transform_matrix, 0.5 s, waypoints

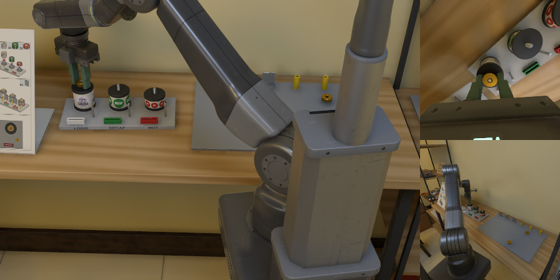R 578 433 90, 0 1 -100, -67 -74 0, 28. Base. Camera -807 298 975, 77 -12 -62, -14 -99 1
matrix: 0.738 -0.675 -0.001 0.578 -0.675 -0.738 0.006 0.433 -0.005 -0.004 -1.000 0.090; gripper: 0.028
base: 0.000 0.000 0.000

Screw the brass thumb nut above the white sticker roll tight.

matrix: 0.815 -0.580 -0.004 0.580 -0.580 -0.815 0.004 0.429 -0.005 -0.001 -1.000 0.091; gripper: 0.039
base: 0.000 0.000 -0.001
